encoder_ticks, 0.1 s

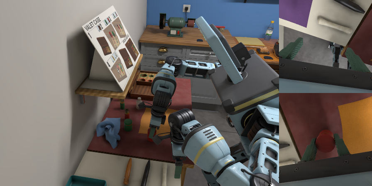R joints 133 0 -96 85 -91 84 -90, 511 74 62, 18 -1 -98, -10 -100 0, 43. L joints 134 69 -84 123 102 -102 56, 417 322 130, -1 1 -100, 0 -100 -1, 110. Torso joints 307. Base. Camera 536 939 818, 4 -85 -52, -100 -6 2
3556,2051,953,3010,1018,3009,1024,43,3574,2831,1096,3449,3212,888,2683,110,307,0,0,2048

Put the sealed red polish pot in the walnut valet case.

3590,2117,979,3065,1046,3040,1010,33,3574,2831,1095,3449,3212,888,2683,110,307,0,0,2048
